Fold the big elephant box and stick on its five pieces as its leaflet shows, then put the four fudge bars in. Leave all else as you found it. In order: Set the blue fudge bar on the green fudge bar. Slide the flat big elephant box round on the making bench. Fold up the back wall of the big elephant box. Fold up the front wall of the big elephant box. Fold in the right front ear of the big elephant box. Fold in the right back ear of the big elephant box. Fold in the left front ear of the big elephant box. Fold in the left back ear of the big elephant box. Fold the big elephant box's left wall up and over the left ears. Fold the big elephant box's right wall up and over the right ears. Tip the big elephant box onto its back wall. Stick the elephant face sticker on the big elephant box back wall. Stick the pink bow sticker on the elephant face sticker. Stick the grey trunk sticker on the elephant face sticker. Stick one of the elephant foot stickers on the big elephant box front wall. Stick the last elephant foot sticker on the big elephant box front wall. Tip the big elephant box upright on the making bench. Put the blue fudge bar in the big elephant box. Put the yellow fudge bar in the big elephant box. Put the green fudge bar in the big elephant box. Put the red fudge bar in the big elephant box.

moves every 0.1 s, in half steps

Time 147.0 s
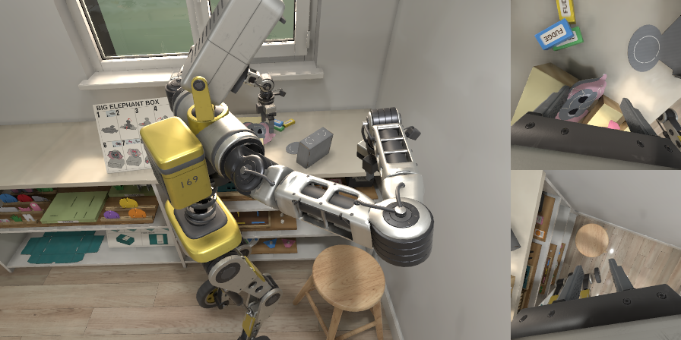C542 R569655400518598511553500415046e546603323 L498710554500600500532500405094e436621541

L499486499517500499505
L496490496530498500500
L493502493542496498504
L493512490547496497500
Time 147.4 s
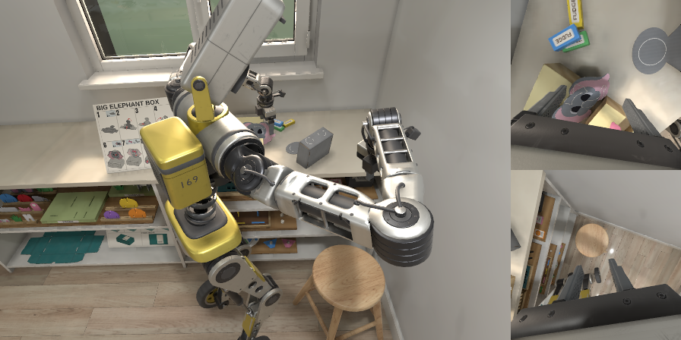C542 R569655400518598511553500415046e546603323 L497709553500598521534519408103e434619541

L494512492549498497507e510520498
L494510492549498497500
L494508492549496497500
L497510497545496495500
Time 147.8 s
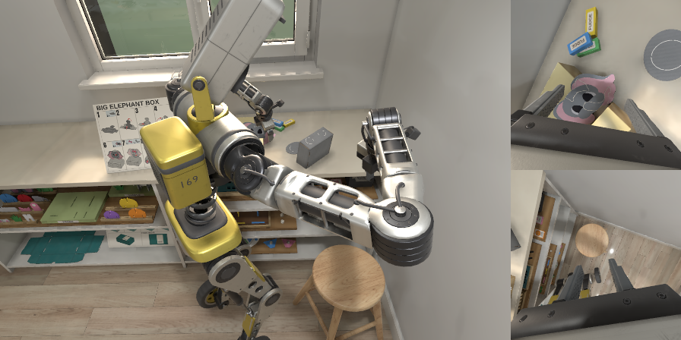C542 R569655400518598511553500415046e546603323 L496711551502584554536550421110e439623541

L497518503537498499500
L499516504523500499500
hold
hold
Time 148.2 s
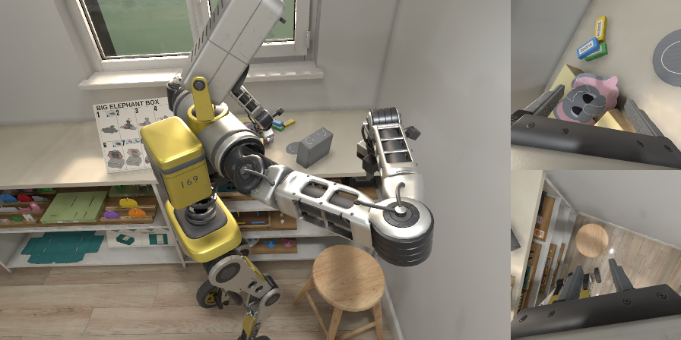C542 R569655400518598511553500415046e546603323 L495714551502573568537563432110e445628539

hold
hold
L499514516
L498526528
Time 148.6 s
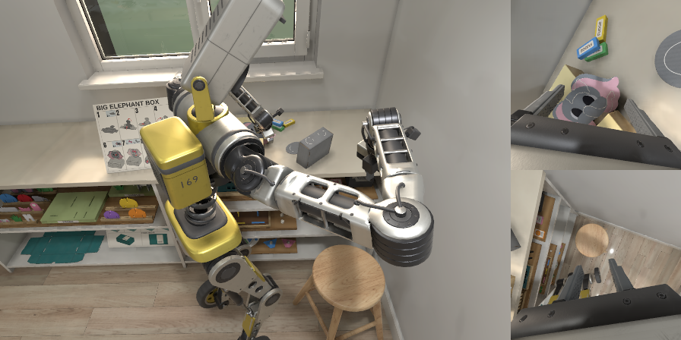C542 R569655400518598511553500415046e546603323 L495716553502573568537563432110e445628539

L498530528
L499524521500500500500
L500514511
hold
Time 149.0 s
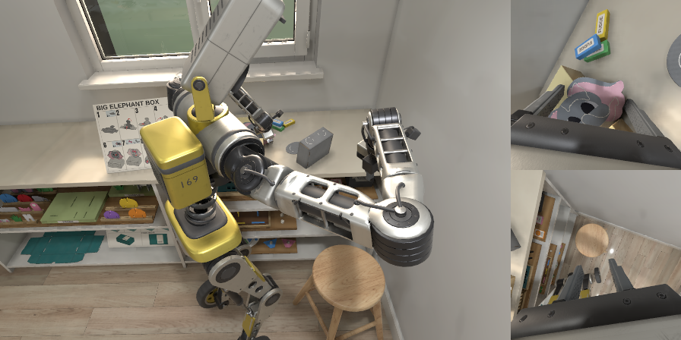C542 R569655400518598511553500415046e546603323 L495720557502573568537563432110e445630539

hold
L500500500500500500489
hold
hold
L499500501500500500494
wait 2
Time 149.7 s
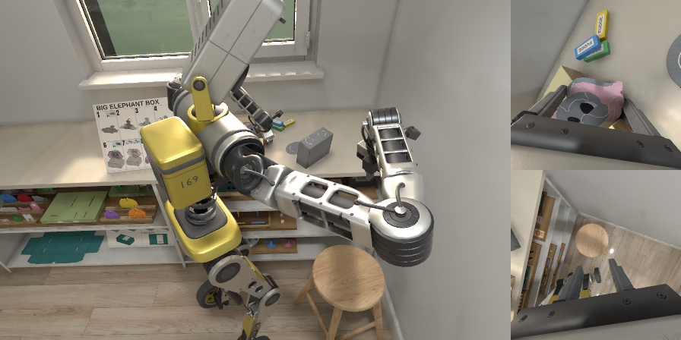C542 R569655400518598511553500415046e546603323 L495720557502573568537563431102e445630539

hold
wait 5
L500486506
L500472511
L505462513494500500500
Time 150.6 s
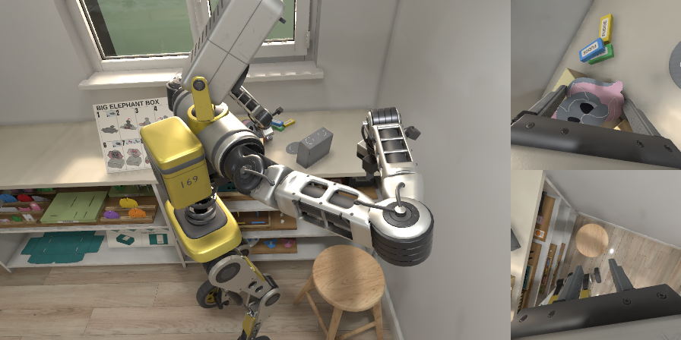C542 R569655400518598511553500415046e546603323 L495716559502574568537562431102e443629540

L506458511489500500500
L509456508480498501500e479464505
L510456507472498501500
L512456508469500501500
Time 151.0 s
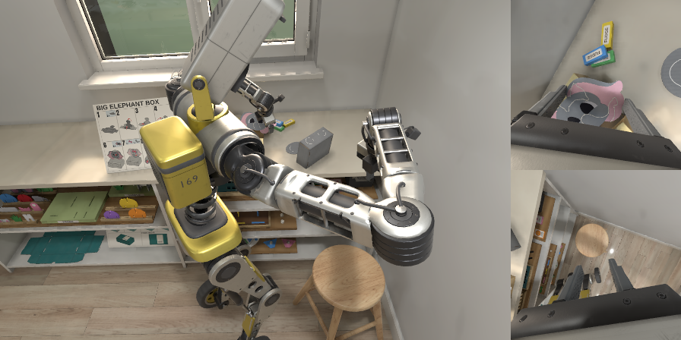C542 R569655400518598511553500415046e546603323 L497708560501582557538553424102e438621541

L509460505472502501500
L506474503482500499500
L503490500
hold
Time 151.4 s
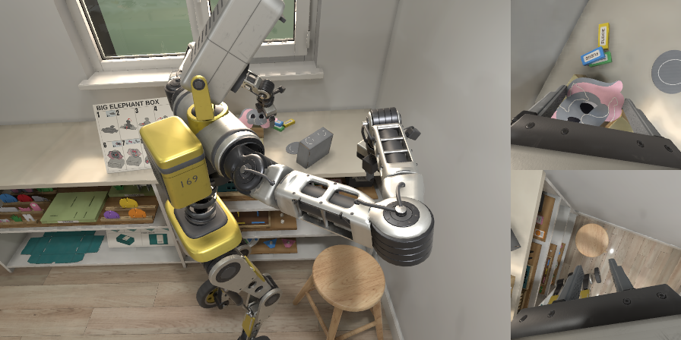C542 R569655400518598511553500415046e546603323 L498702561501589545538541417102e434618541

hold
hold
L522502493499496499500
L548504487493490496500
L563510482486480492500
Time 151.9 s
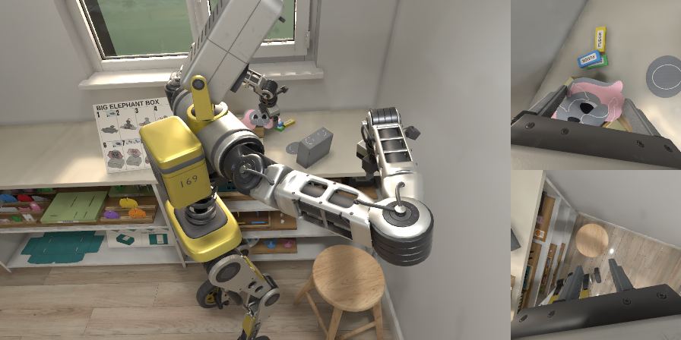C542 R569655400518598511553500415046e546603323 L503702560501590543541539418102e439619541

L566516479481472488500
L567520478478464485500
L568524476475460485500
L567528478474456487500
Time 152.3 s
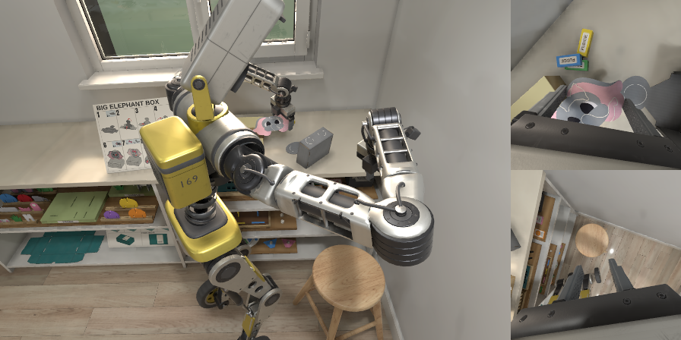C542 R569655400518598511553500415046e546603323 L515706556501595531561524424102e452623538

L566532476474456490500
L564534478474456493500
L560538479476458494500
L553546484477462495500
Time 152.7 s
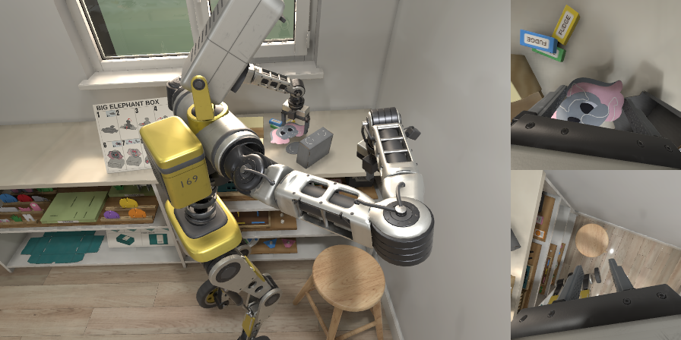C542 R569655400518598511553500415046e546603323 L529713551500599512583507445102e466631532

L545554487481468496500
L529556492490480499500
L515552495497492500500
L506532500
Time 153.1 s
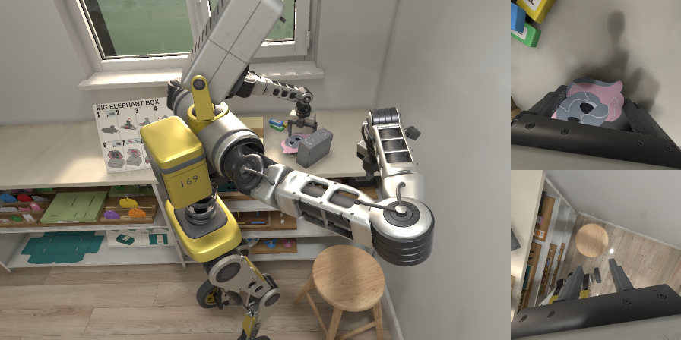C542 R569655400518598511553500415046e546603323 L538725548500600500593500462102e477641523

hold
hold
hold
hold
L500512500
